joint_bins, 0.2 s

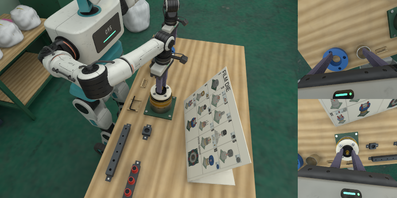R joints 107 20 -99 97 -74 85 -101, 428 -44 158, -1 0 -100, -7 -100 0, 35. L joints 113 70 -107 130 -82 88 -124, 339 281 128, 0 0 -100, -4 -100 0, 124. Torso joints 387. Base. Camera 641 -593 824, -28 55 -79, 90 43 -3

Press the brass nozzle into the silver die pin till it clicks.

128 128 128 128 128 128 128 69 128 128 128 128 128 128 128 247 128 128 128 128
